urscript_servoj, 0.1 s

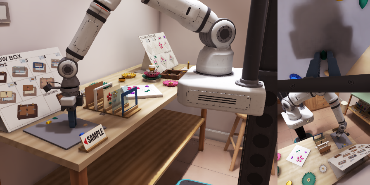R joints -35 58 90 0 32 14, 539 338 780, 0 0 -100, 37 -93 0, 14. Torso joints 543. Base. Camera -43 1089 1200, 36 -88 -31, -93 -37 0
servoj([-0.6137, 1.0038, 1.5777, 0.0000, 0.5605, 0.2381])
rq_move(223)
set_torso([0.543])
set_base([0.000, 0.000, 0.0000])

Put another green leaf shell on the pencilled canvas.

servoj([-0.6137, 1.0017, 1.5787, 0.0003, 0.5616, 0.2390])
rq_move(225)
